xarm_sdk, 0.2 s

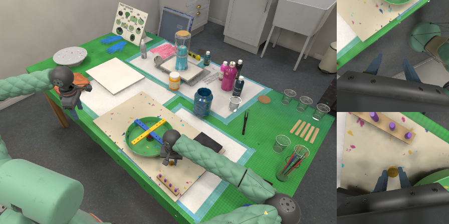R 569 -174 51, 0 0 -100, -29 96 0, 29. L 498 280 317, 0 -1 -100, -92 -39 0, 57. Base. Camera 8 -401 1061, 64 28 -72, 40 -92 0
right.set_servo_cartesian([568.8, -174.2, 51.1, -180.0, 0.2, -163.3])
right.set_gripper_position(223)
left.set_servo_cartesian([497.6, 279.9, 316.9, 180.0, -0.3, -66.9])
left.set_gripper_position(442)
base.move(0.0, 0.0, 0.0)

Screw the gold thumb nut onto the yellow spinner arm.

right.set_servo_cartesian([572.6, -166.2, 97.0, -179.5, 0.2, -161.8])
right.set_gripper_position(133)
left.set_servo_cartesian([497.0, 279.3, 317.4, 180.0, -0.3, -66.9])
